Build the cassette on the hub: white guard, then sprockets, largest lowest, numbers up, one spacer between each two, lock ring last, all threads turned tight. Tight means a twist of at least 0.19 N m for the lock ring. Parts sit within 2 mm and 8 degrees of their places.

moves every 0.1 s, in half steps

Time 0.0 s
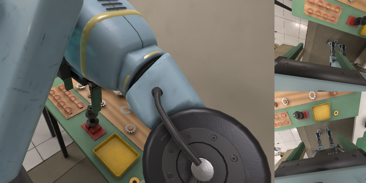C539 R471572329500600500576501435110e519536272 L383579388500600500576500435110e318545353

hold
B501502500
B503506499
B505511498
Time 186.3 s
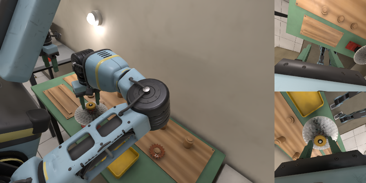C539 R461623375500600500420500439051e514562319 L404609423500600500583500445060e332579438

R500500500499396501500
R500502500499394501500
R500500500500396500500e504516501
R501500499500396500500
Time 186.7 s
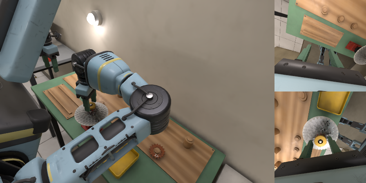C539 R462624375500600500487500401051e515567320 L404610423500600500583500445060e332579438

R500498500500396500500
R500498500500394500500e501512504
R500500500499394499500
R500500500500396500500
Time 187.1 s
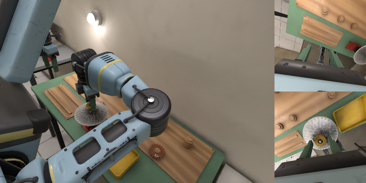C539 R462623375500600500561500421051e516570320 L404609423500600500583500445060e332579438

R500502500500396500500
R501500499500402500500
R500500500500438500500
R500500500e497498503
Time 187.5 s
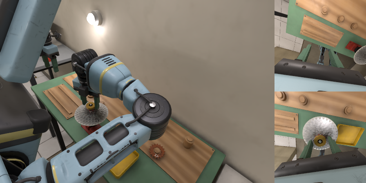C539 R462623375499600500594501467051e516575321 L404609423500600500583500445060e332579438

Re497490500
R500500500500500500475
R500498500
hold
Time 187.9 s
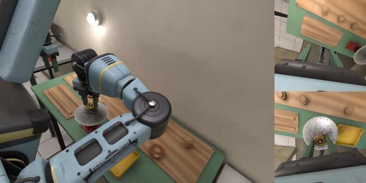C539 R462623375499600501594501467039e516573321 L404609423500600500583500445060e332579438

hold
R500500500500508500500
R500500500500544500500
R500500500500584500500
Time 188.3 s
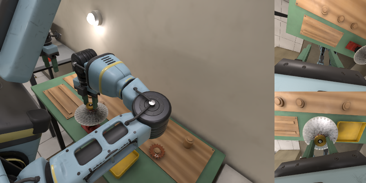C539 R462623375500600500584501446039e516573321 L404609423500600500583500445060e332579438

R500500500500600500500
R500500500500604500500
R500500500500606500500e497480497
R500500500500604500500
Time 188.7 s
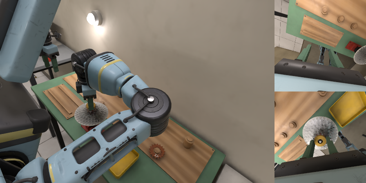C539 R462623375500600500522500402039e515570320 L404609423500600500583500445060e332579438

R500500500500606500500
R500500500500606500500e496478496
R500500500500604500500
R500500500500604500500
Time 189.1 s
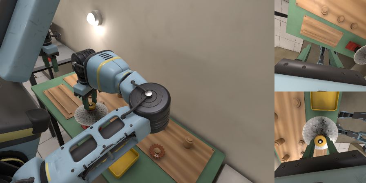C539 R462623375500600500446500416039e515565319 L404609423500600500583500445060e332579438

R500500500500604500500
R500500500501604499500e493476496
R500500500501604499500
R500500500500604500500e491472494
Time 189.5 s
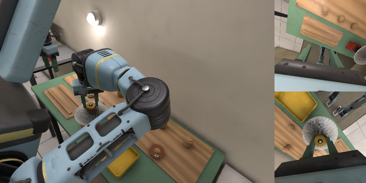C539 R462623375499600500402499479039e513561318 L404609423500600500583500445060e332579438

R500500500501604499500
R500500500501606499500
R500500500500606500500
R500500500500606500500
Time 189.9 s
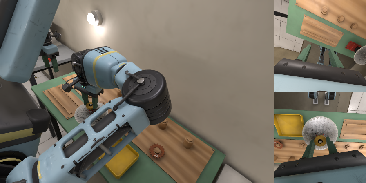C539 R462623375499600500416499555039e512556317 L404609423500600500583500445060e332579438

R500500500500604500500e484468496
R500500500500604500500
R500500500500606500500
R500500500500604500500
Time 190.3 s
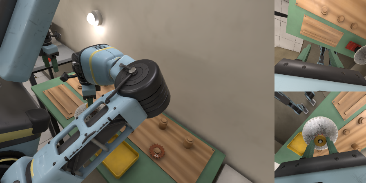C539 R462623375499600500480500598039e508549317 L404609423500600500583500445060e332579438

R500500500500604500500
R500500500501604499500e474464495
R500500500501604499500
R500500500500598500500
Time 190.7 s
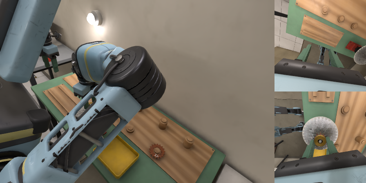C539 R462623375500600500555500584039e504542316 L404609423500600500583500445060e332579438

R500500500500562500500
hold
hold
hold
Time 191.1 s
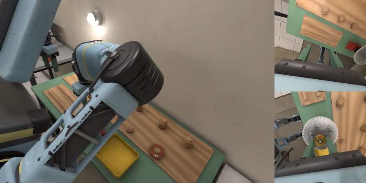C539 R462623375500600500569500572039e502540315 L404609423500600500583500445060e332579438

R500500500500500500512
hold
hold
hold
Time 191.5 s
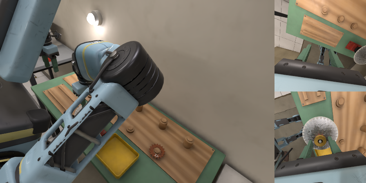C539 R462623375500600500569500572051e502540315 L404609423500600500583500445060e332579438

R500500500500476500500
R500500500500434500500e513514501
R500500500500406500500
R500500500500396500500
